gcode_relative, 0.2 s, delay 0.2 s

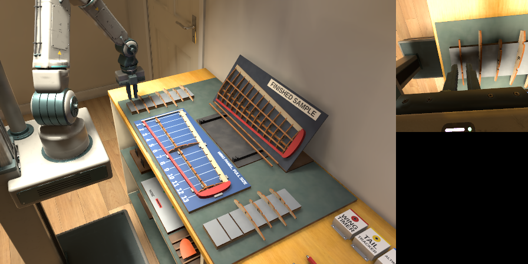R 366 235 75, 0 0 -100, 100 1 0, 15. Base. Camera 65 -926 801, 37 69 -62, 89 -46 2

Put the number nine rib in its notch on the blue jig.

G4 P0
